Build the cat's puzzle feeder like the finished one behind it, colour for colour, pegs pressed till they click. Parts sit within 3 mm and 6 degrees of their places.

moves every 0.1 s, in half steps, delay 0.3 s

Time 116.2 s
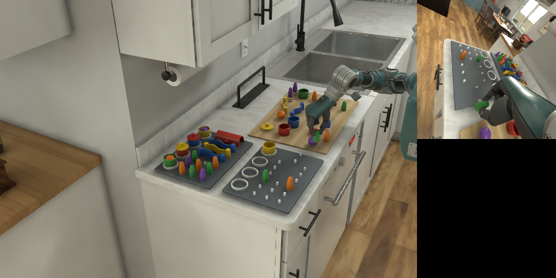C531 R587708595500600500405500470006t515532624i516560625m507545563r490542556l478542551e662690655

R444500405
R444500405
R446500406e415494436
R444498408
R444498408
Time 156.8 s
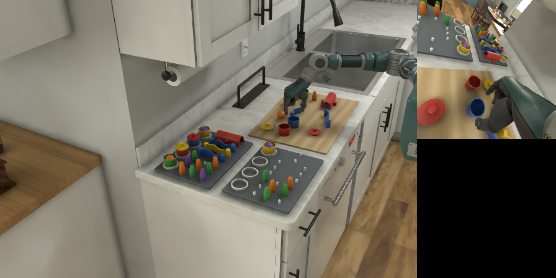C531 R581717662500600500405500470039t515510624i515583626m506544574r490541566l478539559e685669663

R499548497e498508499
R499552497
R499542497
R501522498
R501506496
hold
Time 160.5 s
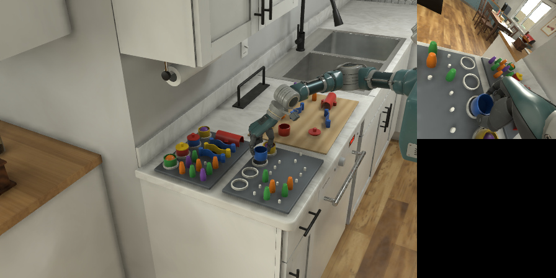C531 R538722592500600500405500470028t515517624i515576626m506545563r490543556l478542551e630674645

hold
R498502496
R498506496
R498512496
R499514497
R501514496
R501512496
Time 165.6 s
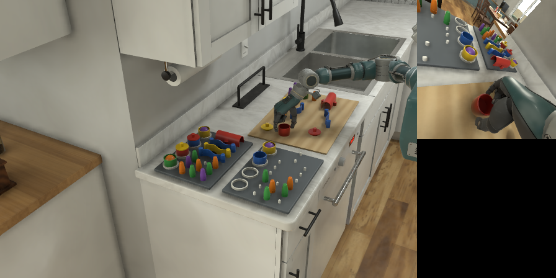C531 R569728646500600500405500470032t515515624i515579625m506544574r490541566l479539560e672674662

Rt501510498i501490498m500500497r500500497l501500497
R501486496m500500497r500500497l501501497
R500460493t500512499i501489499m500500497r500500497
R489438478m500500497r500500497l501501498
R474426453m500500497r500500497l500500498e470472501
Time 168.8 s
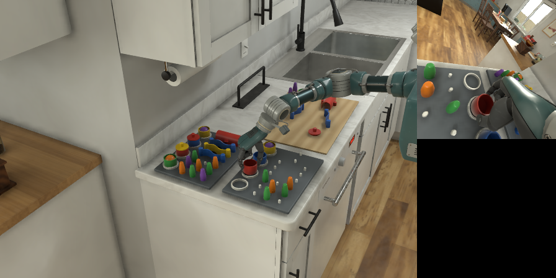C531 R527724575500600500405500470029t515517625i515577625m506545562r490542556l478542551e616674632

hold
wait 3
R502498497t500506499i501494499
R502496497t499500500i500499500
Rt500499500i500501500
R501496498t500499500i500502500
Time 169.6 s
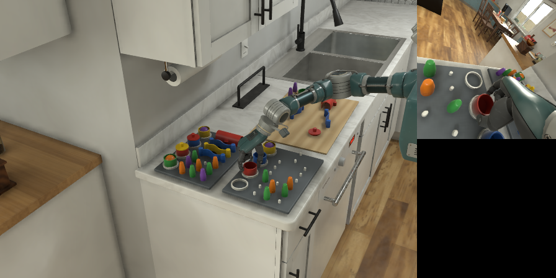C531 R527726575500600500405500470029t515517625i515577625m506545562r490542556l478542551e617675631

Rt500498500i500502500
R501492498t500497500i500502500
R505476503t500494500i500505500m500499504r500500503l500499503
R510458517500502500500t500496500i500504500m500498507r500499504
R526460547500510500500m500499508r500498507l501498505
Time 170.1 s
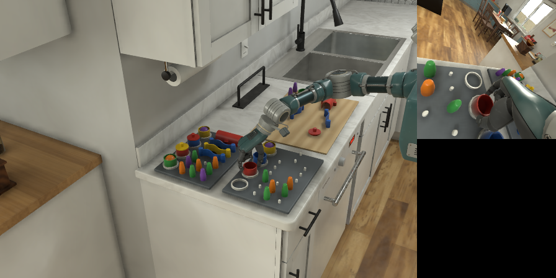C531 R527725575500600500405500470034t515514625i515580625m506545562r490542556l478542551e617674632

R541472577500518500500m500500506l500499503
R549488595500524500500m500500505r500500504l500500503e560488561
R551496599500526500500r500500502l500500502
R551500596501526498500r500500502
R550498593501526498500r500500502l501500501
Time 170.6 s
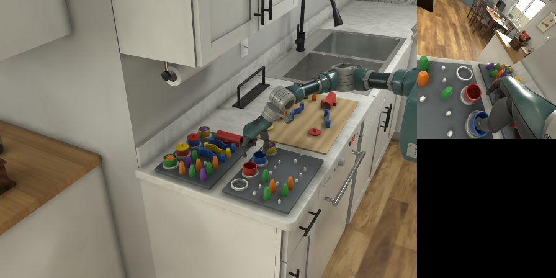C531 R534717590499600500402499482039t515510625i515583625m506543572r490540564l478540557e626671643

R549500595500526500500l501500501
R549500595500526500500e569492538
R551500596501526498500l500499501
R549498595501526498500
R551500596500526500500
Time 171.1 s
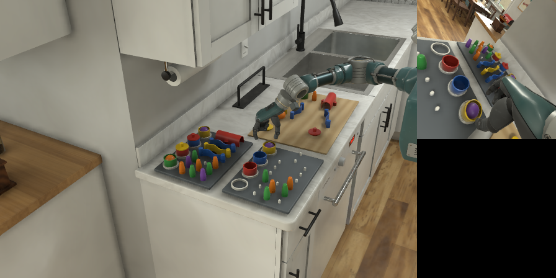C531 R548717617499600500400499506039t515509625i515583625m506543574r490540566l479540559e645670655

R551500596500526500500
R551498596500526500500l501500500
R549500595501526498500e559488514
R549500595501526498500
R549498595500526500500
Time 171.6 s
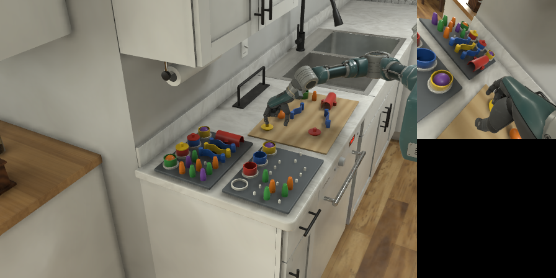C531 R561717643500600500405500530039t515510625i515583625m506543574r490540566l478539559e664669662

R551498596500526500500
R551498596500526500500
R549498595501528498500
R549500595501526498500e533490501
R549500595502526501500e536488501
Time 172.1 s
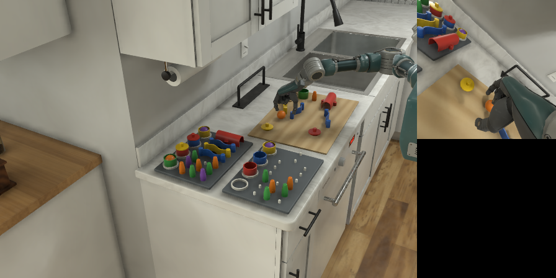C531 R575717670500600500415500552039t515510625i515583625m506543574r490540566l479539559e679667664

R551498596502526501500
R551498596500526500500
R549498595500526500500
R549498595501526498500
R549498595503526499500
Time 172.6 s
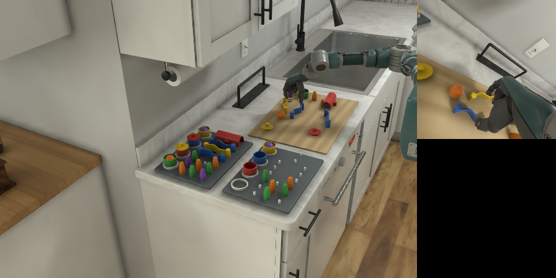C531 R588717696500600500430500571039t515510625i515583625m506543574r490540566l479539559e687665664

R549498595502526501500
R550498590500526500500e492496502
R539498573500520500500e490494500
R527496553503512499500
R515498525
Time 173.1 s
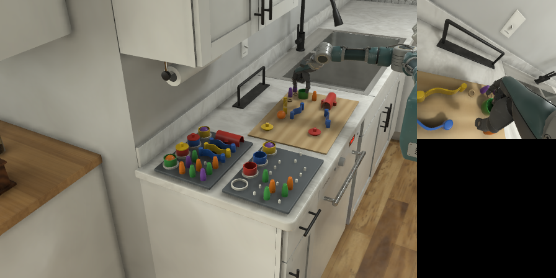C531 R601718722500600499449501586039t515510625i515583625m506543574r490540566l479539559e688665664

hold
R502498497
hold
hold
hold
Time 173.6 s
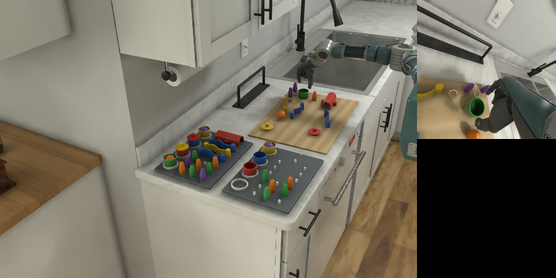C531 R605717730500600500454500589039t515510625i515583625m506543574r490540566l479539559e687664664

R498524496
R495546497
R497552498
R499540497
R501522496
hold
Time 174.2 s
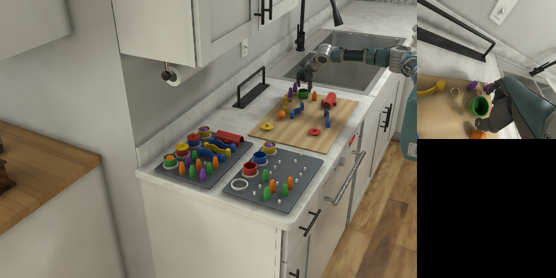C531 R604725730501600500454500589039t515510625i515583625m506543574r490540566l479539559e686667663

R502498497
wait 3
Rt500504500i500494500
Rt500510500i500488500
Rt500510500
Rt500504500i500495500
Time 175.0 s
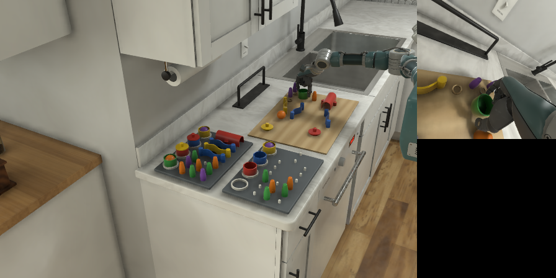C531 R605728730500600500454500589039t515510625i515583625m506543574r490540566l479539559e686668663

Rt501501499
Rt501506499i501492499m500500498r500500498l500500498
Rt501511498i501489498m500500497r500500497
Rm500500497r500500497l501500497
R499484494t500513498i501488498m500500497r500500497
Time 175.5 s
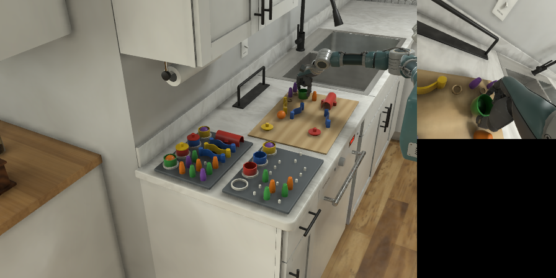C531 R605728730500600500454500589030t515515624i515575625m506543573r490540566l479539559e686668663

R498458492m500500497r500500497l501501498
R491436474500494500500m500500497r500500497l500500498
R478426451500486500500i502488498m500500497r500500497l500500498
R465434427500480500500
R454454408500478500500m500500497r500501497l500501498e504484501
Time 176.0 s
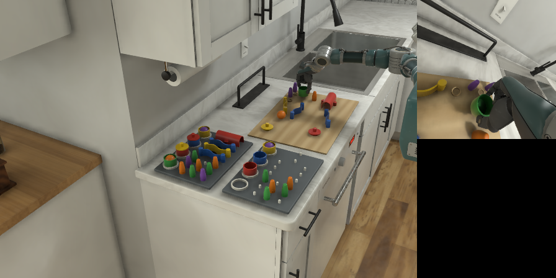C531 R604721728500600500452500588028t515515624i515574625m507543568r490540561l479540555e687666663

R451474398500476500500e496488502
R450488397500476500500
R450496397498478499500m500501498r500501499l500501499
R448498396498478499500
R448498396499476502500
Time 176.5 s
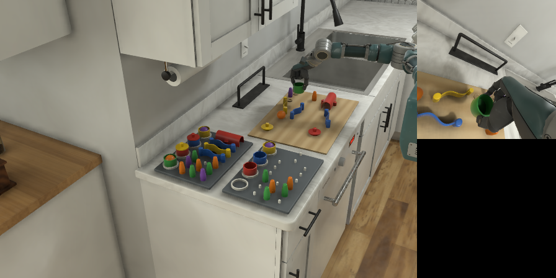C531 R592710705500600501435499576028t514516624i515575625m507543564r490541557l478540552e688663664

R451498395499476502500t501512499m500501500r500501499l500501499
R451498395500476500500e461500500
R450498397500478500500e457500499
R448498396500478500500e451502497
R451500395500478500500e447508495
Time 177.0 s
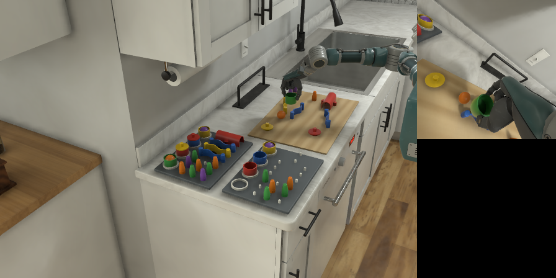C531 R578710678500600500421500561029t514515624i515574625m507545563r490542556l478542551e681664664

R451498395500476500500e444506493
R450500397499476502500e439508490
R448498396499478502500e436504487
R450498397500478500500
R451498395500476500500
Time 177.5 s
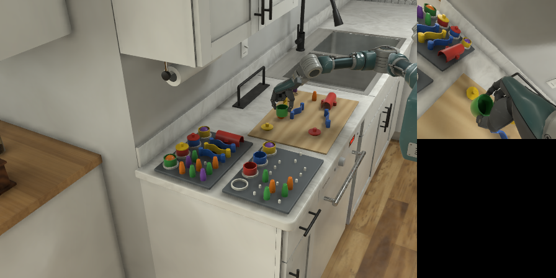C531 R564710651500600501410500543029t514515624i515574625m507545563r490542556l478542551e666665662

R451500395500476500500
R450500397500478500500
R450498397500478500500e430502468
R450498397499478502500e430500464
R450498397499478502500e429500458
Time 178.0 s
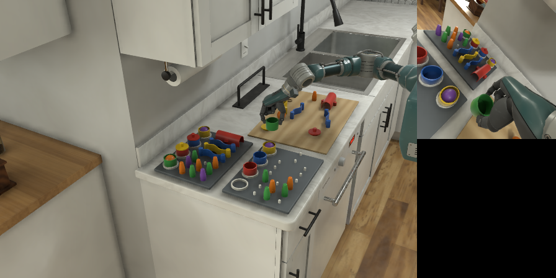C531 R550710624500600501403500523029t514515624i515574625m507545563r490542556l478542551e647667656

R451500395500476500500e428500453
R451498395500476500500
R450498397500478500500
R450498397499478502500
R451502395501478503500
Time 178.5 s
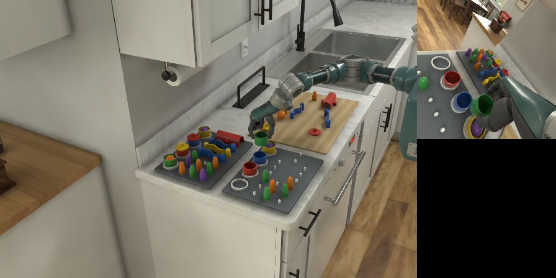C531 R536710596500600500400500502029t514515624i515574625m507545563r490542556l478542551e628667645

R451504395502478501500e440496429
R451514398500476500500t502512499r499501500
R454528405500478500500
R465544425499482502500
R479550454499486502500
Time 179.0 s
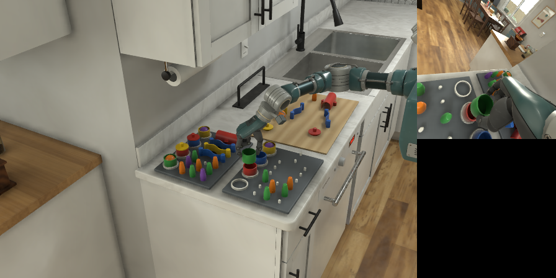C531 R522712569500600500402500480029t515515624i515574625m507545563r490543556l478542551e611667626

R492540480
R499520494
hold
hold
hold
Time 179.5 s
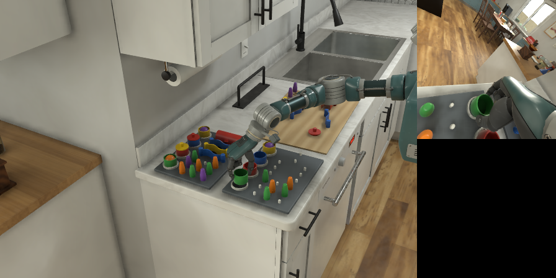C531 R516722558500600500404500470029t516515625i515574625m507545563r489543556l478542551e606673615

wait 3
R503498499
R503498499502498501500
hold
R503500499500500500500
hold
R501500498
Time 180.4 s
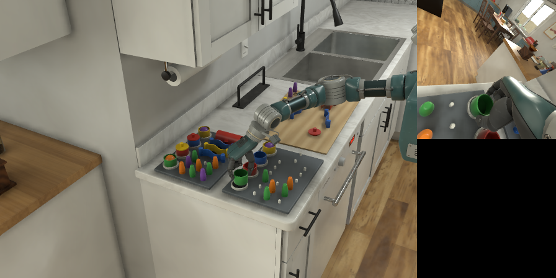C531 R517722558500600500405500470029t516515625i515574625m507545563r489543556l478542551e606673616

R497502498
R494508498
R496512499
R500514500
R501514498
R502512497t500512498
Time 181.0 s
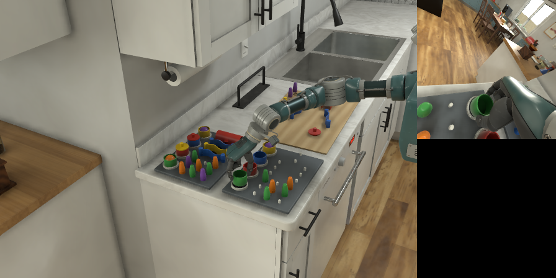C531 R515724559500600500405500470029t516515625i515574625m507545563r489543556l478542551e606674615

R502508497
hold
hold
hold
hold
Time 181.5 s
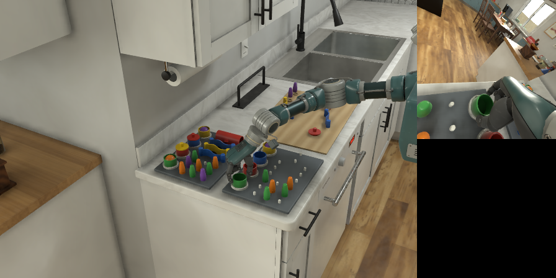C531 R515726558500600500405500470029t515516624i515575625m507545563r489543556l478542551e606675614

Rt500506499i500494499
R503496499t501500500i500499500
Rt500499500i500501500
R501496498t500499500i500502500
R501496498t499498500i500502500
R503492499t500497500i501502500
R505476506t500496500i500505500m500499504r500498503l501498503e502484508
R512460518t500498500i500505500m500500506r500499503l500499503e505474521
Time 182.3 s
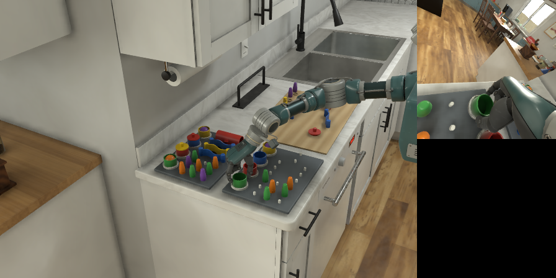C531 R515726559500600500405500470033t515513624i515577625m507545563r489543556l478542551e606675614

R523454548500498500500m500500506r500498507l500499503
R537462577m500500506l501497504
R544474594500496500500m500499505r500500503l501498504
R546484595r500500502l501499503
R546494595500496500500t500501500r500500502e556496570
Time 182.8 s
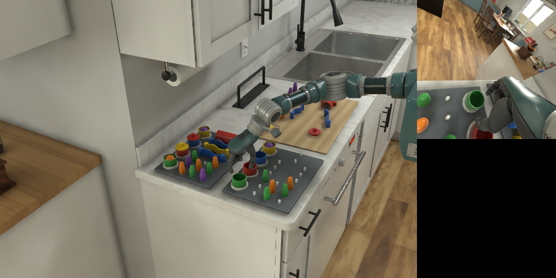C531 R520717568500600500405500469038t515510624i515582625m507544570r490541563l478540555e611671624

R544498594501496498500m500500501l500500502
R544498594501494498500
R544500594
R546500595500496500500
R546500595500496500500
